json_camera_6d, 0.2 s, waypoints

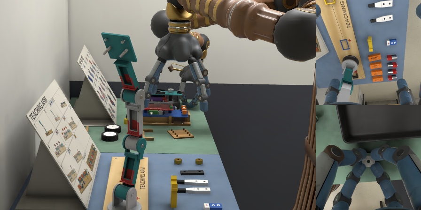R 140 -10 2410, -17 95 27, 75 -5 66, 18, tips 0 -18 179, 18 1 178, -1 20 179, -19 -1 178. L 53 -23 1464, -2 96 27, 79 -15 59, 195, tips 0 110 179, 110 0 179, 0 -110 179, -110 0 179. Base. Camera 652, 2 -96 -27
{"right": {"position": [0.140, -0.010, 2.410], "rotation": [-0.644, -0.317, 0.697, 0.746, -0.055, 0.664], "gripper": 0.018, "thumb": [0.000, -0.018, 0.179], "index": [0.018, 0.001, 0.178], "middle": [-0.001, 0.020, 0.179], "ring": [-0.019, -0.001, 0.178]}, "left": {"position": [0.053, -0.023, 1.464], "rotation": [-0.607, -0.228, 0.761, 0.794, -0.145, 0.590], "gripper": 0.195, "thumb": [0.000, 0.110, 0.179], "index": [0.110, 0.000, 0.179], "middle": [0.000, -0.110, 0.179], "ring": [-0.110, 0.000, 0.179]}, "base": [0.000, 0.000, 0.000]}

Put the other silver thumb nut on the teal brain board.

{"right": {"position": [0.149, -0.029, 2.402], "rotation": [-0.657, -0.314, 0.686, 0.734, -0.059, 0.676], "gripper": 0.003, "thumb": [0.000, -0.006, 0.172], "index": [0.003, -0.001, 0.170], "middle": [0.001, 0.002, 0.169], "ring": [-0.002, 0.001, 0.169]}, "left": {"position": [0.053, -0.023, 1.464], "rotation": [-0.607, -0.228, 0.761, 0.794, -0.145, 0.590], "gripper": 0.195, "thumb": [0.000, 0.110, 0.179], "index": [0.110, 0.000, 0.179], "middle": [0.000, -0.110, 0.179], "ring": [-0.110, 0.000, 0.179]}, "base": [0.000, 0.000, 0.000]}
